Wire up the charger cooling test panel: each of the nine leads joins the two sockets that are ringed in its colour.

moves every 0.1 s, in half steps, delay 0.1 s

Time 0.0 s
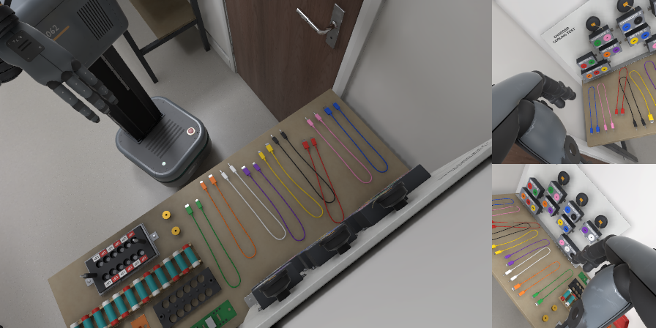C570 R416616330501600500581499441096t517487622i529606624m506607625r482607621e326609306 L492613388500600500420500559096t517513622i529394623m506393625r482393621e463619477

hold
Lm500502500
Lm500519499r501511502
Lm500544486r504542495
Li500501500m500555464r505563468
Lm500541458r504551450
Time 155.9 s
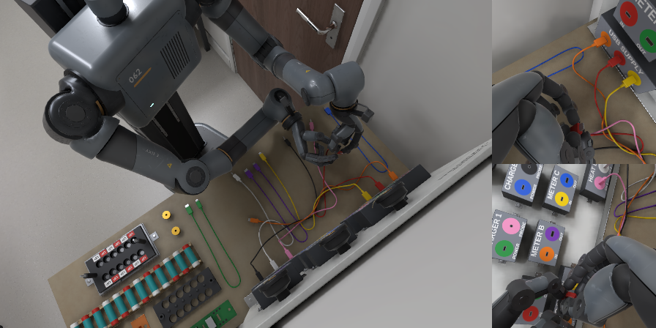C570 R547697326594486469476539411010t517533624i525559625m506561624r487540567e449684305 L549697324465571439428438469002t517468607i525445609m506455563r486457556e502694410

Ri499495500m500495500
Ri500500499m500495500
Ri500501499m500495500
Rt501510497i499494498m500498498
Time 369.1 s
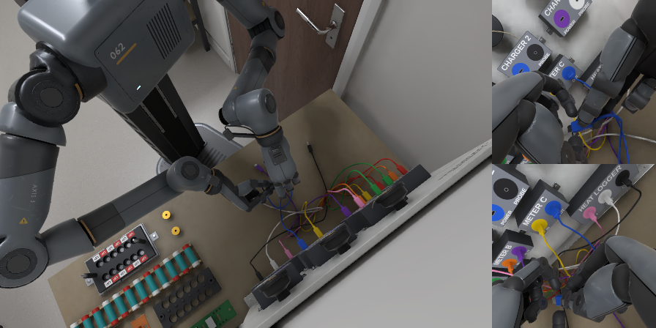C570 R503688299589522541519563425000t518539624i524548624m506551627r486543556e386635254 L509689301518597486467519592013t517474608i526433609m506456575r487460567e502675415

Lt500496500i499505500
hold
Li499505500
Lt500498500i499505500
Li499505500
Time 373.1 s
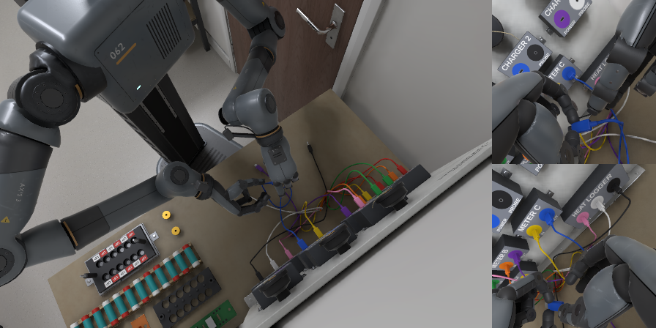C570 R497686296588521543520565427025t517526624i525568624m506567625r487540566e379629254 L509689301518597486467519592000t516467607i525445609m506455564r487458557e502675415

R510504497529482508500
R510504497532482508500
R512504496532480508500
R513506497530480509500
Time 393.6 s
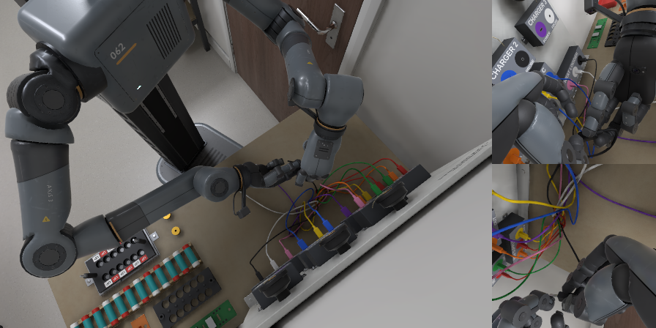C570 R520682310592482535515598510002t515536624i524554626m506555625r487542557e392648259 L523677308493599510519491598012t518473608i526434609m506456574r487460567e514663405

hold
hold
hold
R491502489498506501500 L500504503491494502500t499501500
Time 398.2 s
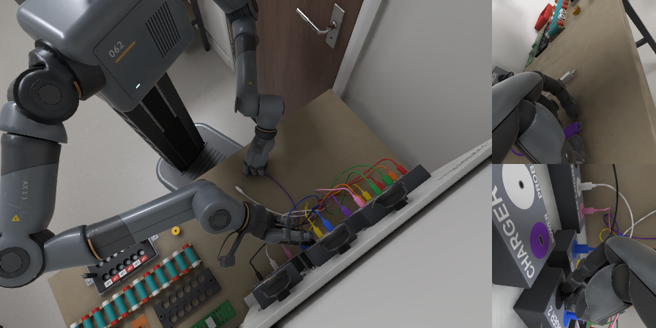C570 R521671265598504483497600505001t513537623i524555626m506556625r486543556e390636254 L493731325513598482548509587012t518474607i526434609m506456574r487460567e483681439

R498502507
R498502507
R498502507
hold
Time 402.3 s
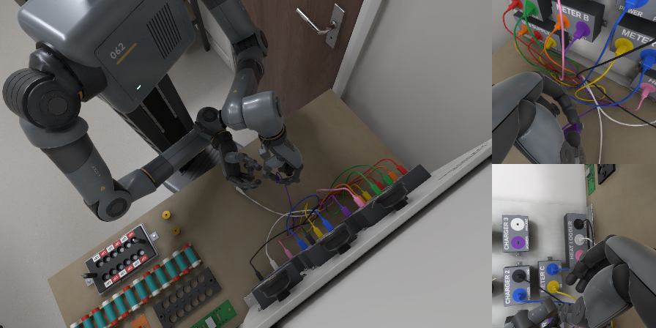C570 R493690308585466459483555418025t516526624i525567624m506568625r487540567e398680290 L506689302467584456407463498002t517468607i525444609m506455564r486457556e491681404

L501494489502472499500e525480477
Lt502492497i499509495e515488490
R500500503 L500498500500498500500t502495498i500506497m500500499
Lt501496498i499505497
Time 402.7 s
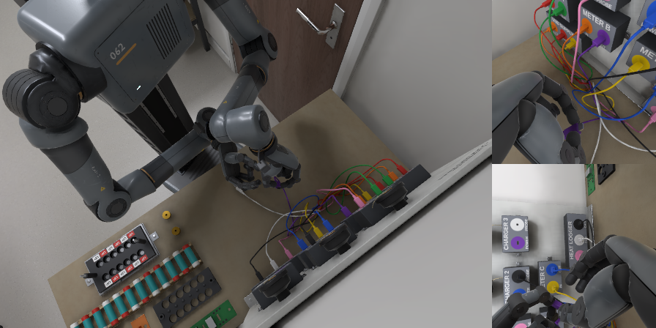C570 R493690307585466459482555418025t516526624i525567624m506568625r487540567e398680290 L507688299480585451410465476002t517468607i525444609m506455564r486457556e496676398

L499500498500500500500
hold
L500500500
hold
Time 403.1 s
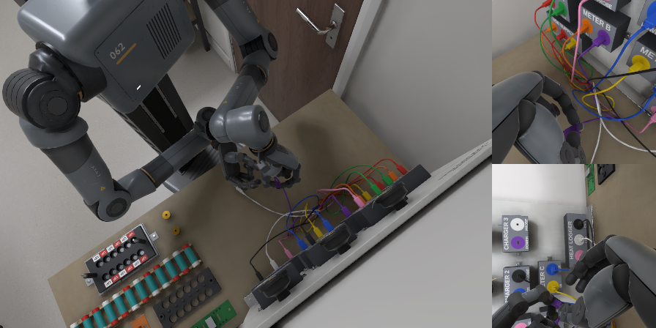C570 R493690308585466459483555418025t516526624i525567624m506568625r487540567e398680290 L507688298480585451410465476002t517468607i525445609m506455563r486457556e496676398

hold
R500500500
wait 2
R508500497500502500500
R517498492498506501500e505508516
R530496484498510501500e509514531
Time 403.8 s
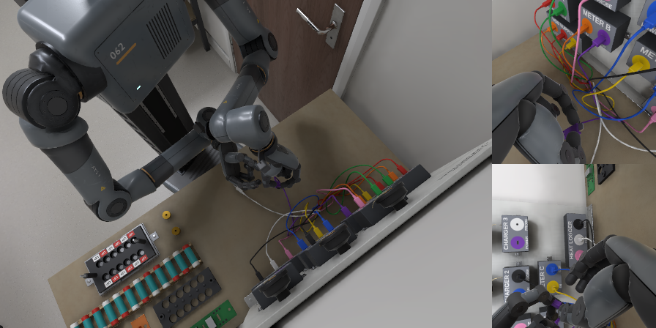C570 R493690307585466459482555419025t516526624i525567624m506568625r487540567e399681290 L507687298480585451410465476002t517468607i525445609m506455563r486457556e496676398

R543496476498514501500e525512531
R545496477498512501500
R539496482498508501500
R526496487
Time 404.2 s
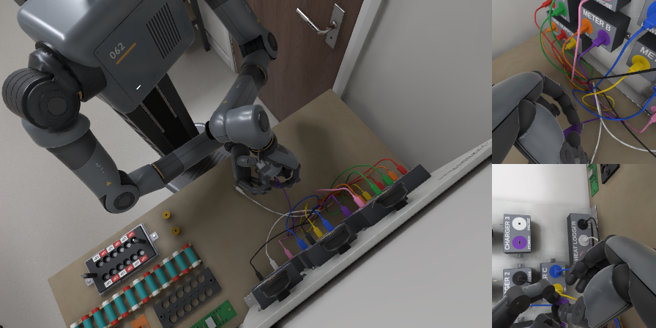C570 R501689303581467452474554420025t516526624i525567624m506568625r487540567e404683296 L507687299480585451410465476002t517468607i525445609m506455563r486457556e496676398

R514496492
R508498497
Lt502495499i500506497
Lt502494498i500507496
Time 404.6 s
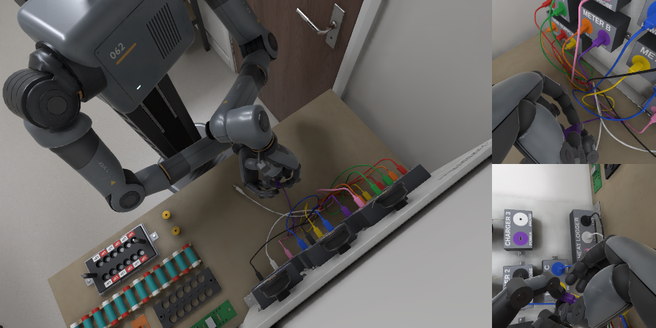C570 R505689301580467451473553420024t516527624i525567624m506568625r487540567e407683296 L507687298480585451410465476002t517468607i525445609m506455563r486457556e496676398

Lt502493498
hold
Rt501499500 Lt501491497i499508495
Rt501498500
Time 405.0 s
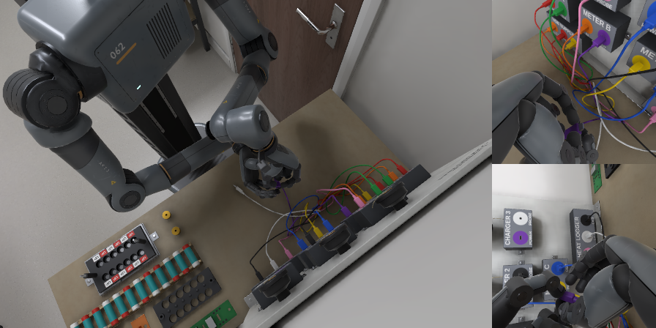C570 R505689301580467451473554420023t517527624i525567624m506568625r487540567e407683296 L507687299480585451410465476002t517468607i525445609m506455563r486457556e496676398

hold
Rt500498500
hold
hold
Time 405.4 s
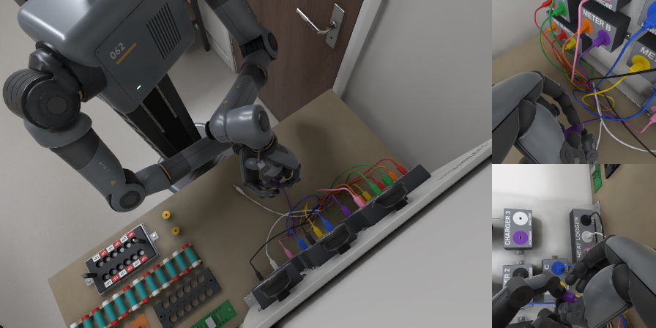C570 R505689301580467451473554420023t517527623i525567624m506568625r487540567e407683296 L507687299480585451410465476002t516468607i525445609m506455563r486457556e496676398

Rt500501500i500497500m500496500
Rt500503500i500496500m500495500
Ri500496500m500495500
Rt500503500i500496500m500495500 Lt502494498i499507497
Rt500503500i500496500m500495500 Lt502495498i499506497
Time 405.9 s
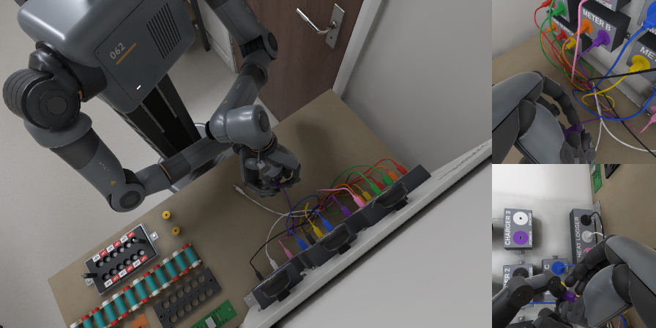C570 R505689301580467451473554420017t517529623i525564624m506563625r487540567e407683296 L507687298480585451410465476002t516468607i525445609m506455563r486457556e496676398

Ri500495500m500495500
Rt499503501i500495500m500494500
Rt499503501i500495500m500494500
Rt500504500i500495500m500494500
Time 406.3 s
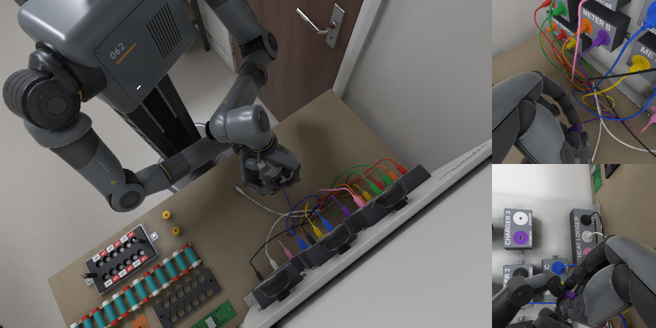C570 R505689301580467451473554420008t517532623i525558625m506557625r487540567e407683296 L507687298480585451410465476002t517468608i525445609m506455563r486457556e496676398

Rt500502499i500499499m500499499
Rt502519493i499491496m500493495r500500498
Rt504533485i499484493m500486491r500500497
Rt506540478i498479490m500481488
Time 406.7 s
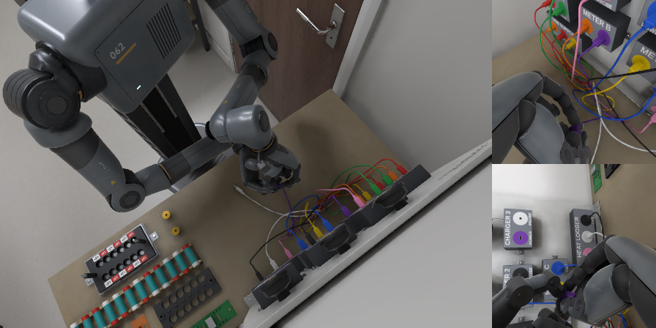C570 R505689301580467451473554420004t517535623i524557624m506553624r487540566e407683296 L507687299480585451410465476002t517468607i525445609m506455563r486457556e496676398

Rr500500497
Ri498478490r500500497
Rm500480488r500500497
Ri498478489r500500497
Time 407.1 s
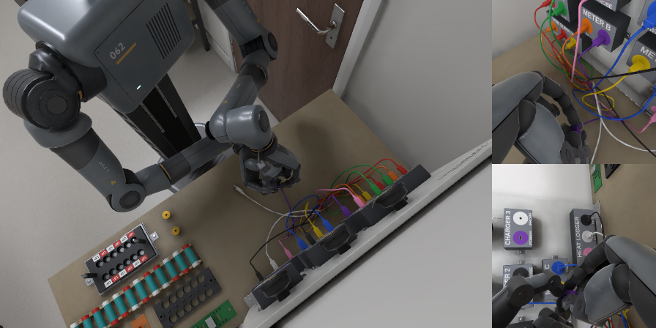C570 R505689301580467451473554420001t517537623i524556624m506553624r487541562e407682296 L507687298480585451410465476002t517468607i525445609m506455563r486457556e496676398

hold
Rr500501497
hold
hold
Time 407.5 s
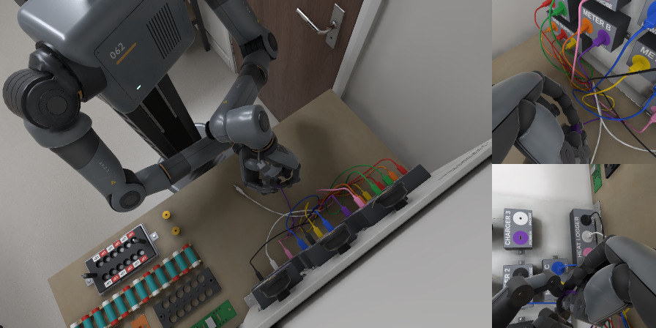C570 R505689301580467451473554420001t517537623i524556624m506553624r487541559e407682296 L507687299480585451410465476002t517468607i525445609m506455563r486457556e496676398

Rr500501499 Lt501496499i500504498
Lt500499500i500501500
Lt500501500i500499500
Lt500502500i500499500
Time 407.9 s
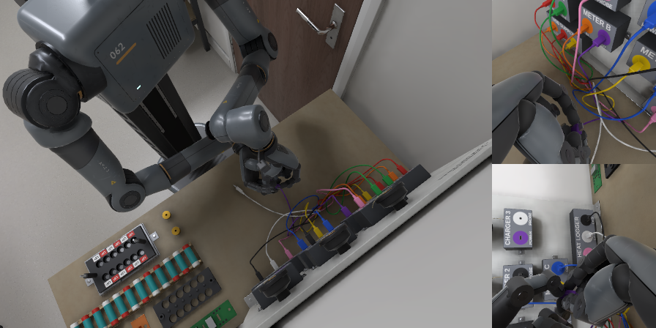C570 R505689301580467451473554420000t516540622i524556625m506551623r487542557e407682296 L507687299480585451410465476003t517469608i525444610m506455563r486457556e496676398

R500498500t507534480i498476489m500486491r500501499 Lt500503499i500497499m500500501r500500501
Lt500503500i500497500
Lt500506500i501490499m500501503r500501503
Lm500501507r500501505
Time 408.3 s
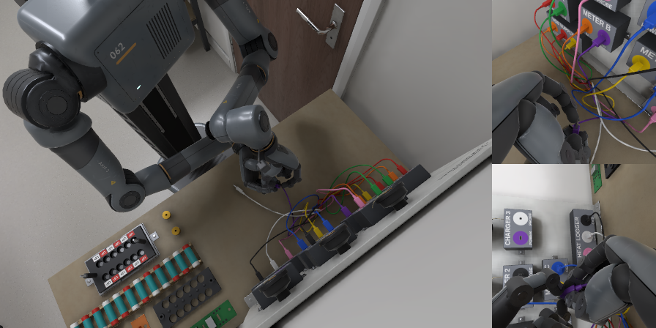C570 R505689301580467451473554420000t515542621i524557625m506548622r486543556e407682296 L507687298480585451410465476008t517472607i525441610m506455564r486457557e496676398

Lt500502500m500502507r500501505
Lt500499500i500498500m500500506r500501505
Lm500500505r500501504
L501498502r500501504
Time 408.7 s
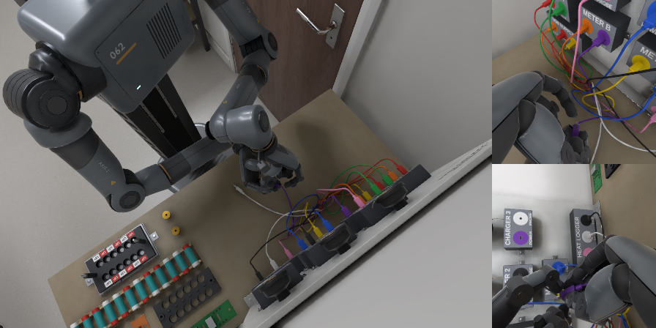C570 R505689301580467451473554420000t515542621i524557625m506548622r486543556e407682296 L507687298480585451410465476013t517475607i526433609m506457572r487459563e496676398

L501492504
L504478512
L508468519
L508468519
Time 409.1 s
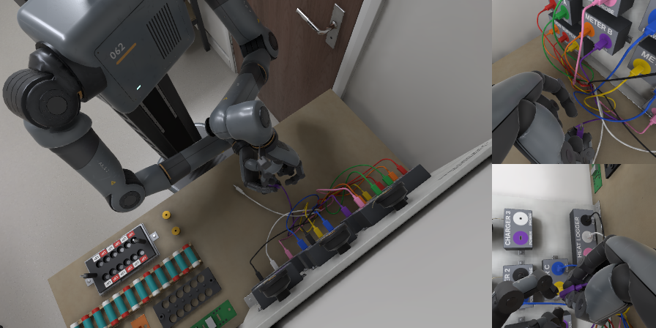C570 R505689301580467451473554420000t515542621i524557625m506548622r486543556e407682296 L507684300480585451410465476013t517474607i526433609m506457574r487459566e497676398

L506478513
L502488506
hold
hold
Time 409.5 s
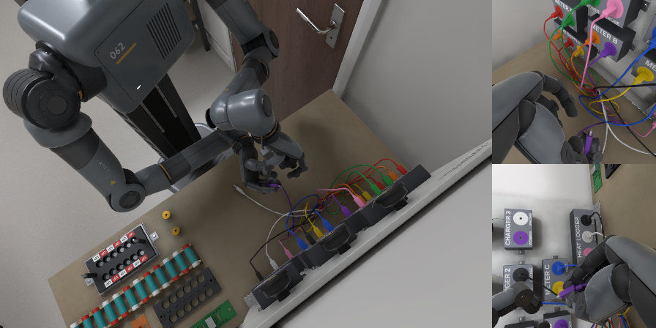C570 R505689301580467451473554420000t515542621i524557625m506548622r486543556e407682296 L508680303480585451410465476013t517474607i526433609m506457574r487459566e497676399

R500500500501498502500 L500500500
R499498498508494501500 L502498503494502502500
R495496497518488501500 L506494508487504503500
R492492493534478501500 L510488513478512505500
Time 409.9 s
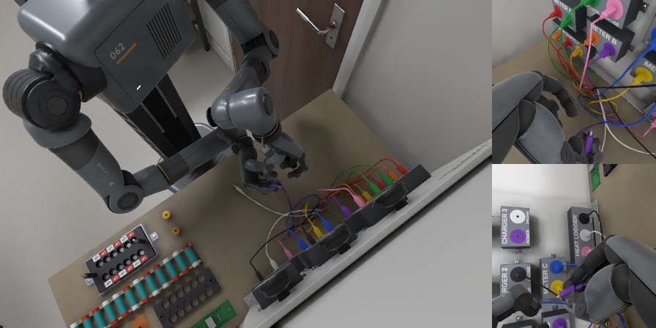C570 R505689300582469452475557422000t515542621i524557625m506548622r486543556e406682295 L509680303478583449410463478013t517474607i526433609m506457574r487459566e497676400

R491490489550468501500 L513484513471520508500
R489488486560462501500 L515484503472536507500e509504559
R486488486562460502500 L516484488478552502500e524490543
R489490486564458503500 L516482475483566498500
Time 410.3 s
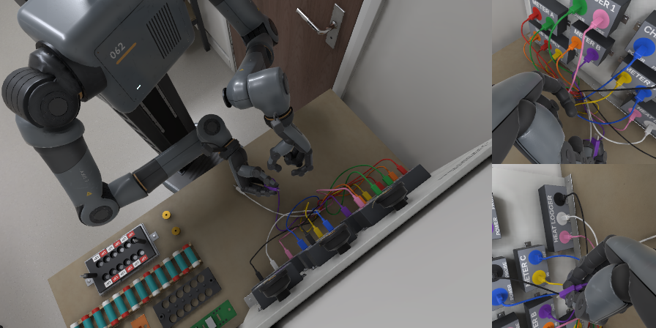C570 R504687299593486465491583445000t515542621i524557625m506548622r486543556e392679287 L511676304463572441410458505013t517474607i526433609m506457574r487459566e497678411

R492492486564458503500 L517482466488572497500
R491496489561458503500 L515484465489574496500
R490500490561458503500 L512482467487574493500
R493500491558462502500 L505488473486570486500
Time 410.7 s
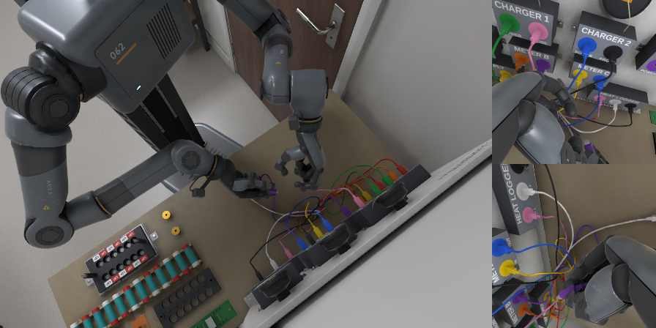C570 R502686297600498493501599487000t515542621i524557625m506548622r486543556e376664273 L513672298438568461425463554013t517474607i526433609m506457574r487459566e506672412

R494500489551466503500 L498496481484568477500
R495500491534478501500 L488506489480564468500
R499500493517488502500 L482512496476560463500
R500500497506494501500 L477514503476558460500
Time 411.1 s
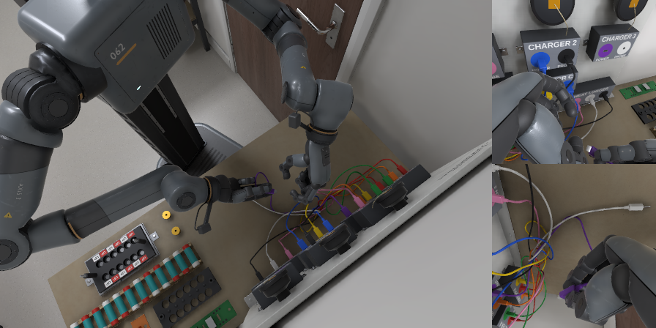C570 R500687296599498514499598520000t515542621i524557625m506548622r486543556e370644262 L512673295439577483456485588013t517474607i526433609m506457574r487459566e512666408

L477514503476556460500
L477522500481546466500
L480528501486534476500
L484526500493520488500
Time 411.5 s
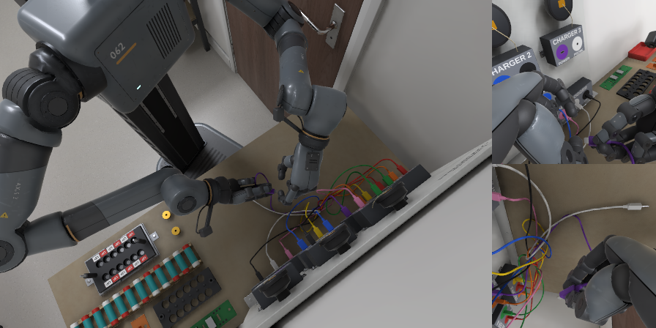C570 R500686296599498516498598520000t515542621i524557625m506548622r486543556e371641261 L507677295457590490491507599013t517474607i526433609m506457574r487459566e514665409

L489520499
hold
L498502501500500500500
hold
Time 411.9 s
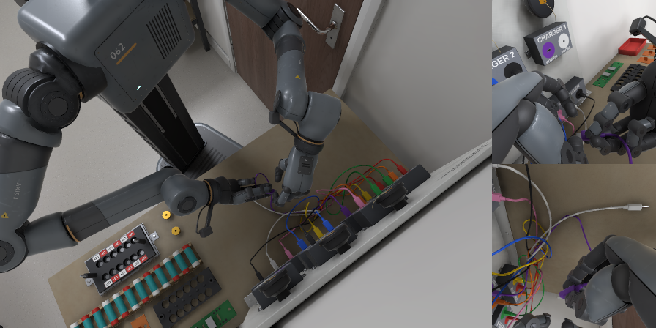C570 R501686296599498516498598520000t515542621i524557625m506548622r486543556e371641261 L506681295459591490497509600013t517474607i526433609m506457574r487459566e513665409

hold
L499506498
L496514498
L493524498
L490528497
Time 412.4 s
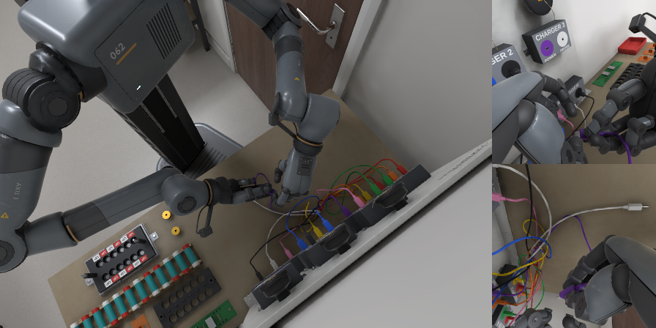C570 R501686296599499516498598520000t515542621i524557625m506548622r486543556e371641261 L505683295459591490497509600013t517474607i526433609m506457574r487459566e512666409

L490526497
L490522497
L493516498
L497508500
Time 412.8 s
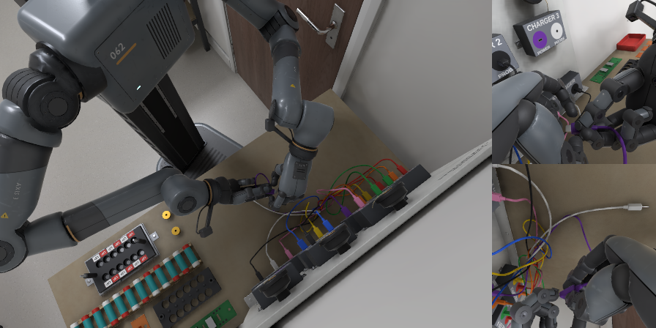C570 R501686296599499516498598520000t515542621i524557625m506548622r486543556e371641261 L503688294459591490497509600013t517474607i526433609m506457574r487459566e511668410

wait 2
L500500500t501498500i500503500
L502500499t500495500i499505500
hold
L502500499i500505500
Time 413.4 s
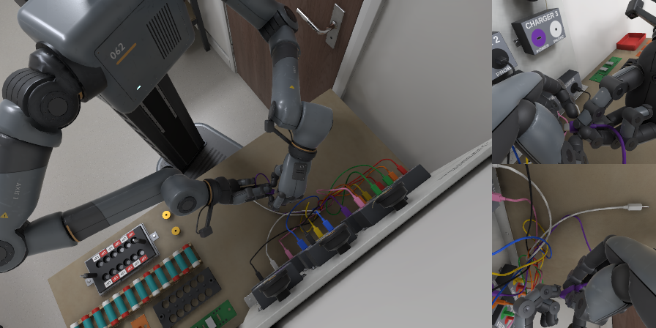C570 R501686296599498516498598520000t515542621i524557625m506548622r486543556e371641261 L503689294459591490497509600010t517473607i526436609m506457574r487459566e510668410

Li499505500
Lt500499500i499505500
Lt500498500i499505500
Lt500497500i500499500
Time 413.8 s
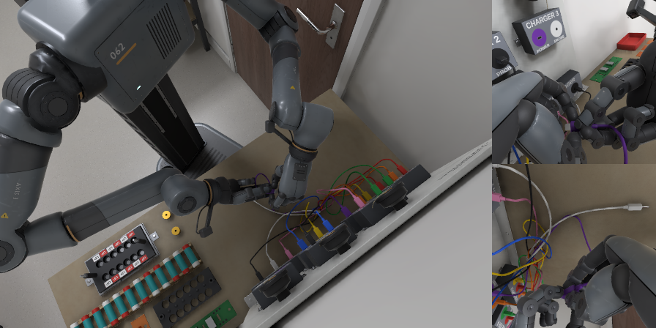C570 R501686296599499516498598520000t515543621i524557625m506548622r486543556e371641261 L503689294459591490497509600003t517469607i525442609m506457574r487459566e510668409

Lt500501500i500501500
L500500500500504497500t501497498i500505497r500500499
L500500500500506497500t501492496i499510494m500500497r500500497
L501500502502506499500t502489495i499511493
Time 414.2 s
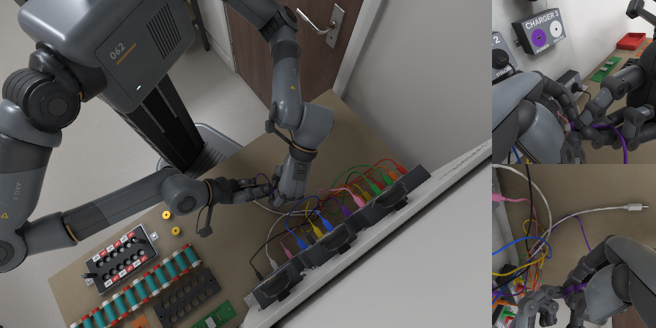C570 R501686296599498516498598520000t515543621i524557625m506548622r486543556e371641261 L503689294460591491498509600002t517468607i525443609m506457574r487459566e510668409

L501498502502506499500m500500497r500500497
L501498502502504499500t502489495i499512493m500500497r500500497
Lm500500497
Lm500500497r500500497
